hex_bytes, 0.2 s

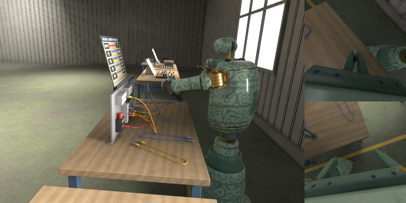R 450 361 1992, -40 91 9, 20 0 98, 110. L 261 479 1814, 49 81 31, 55 -1 -84, 13. Base. Camera 1429, 1 27 96, 100 -4 0

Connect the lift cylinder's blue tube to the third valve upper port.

80080080080080080000078281470E9167FE689FFA800800800
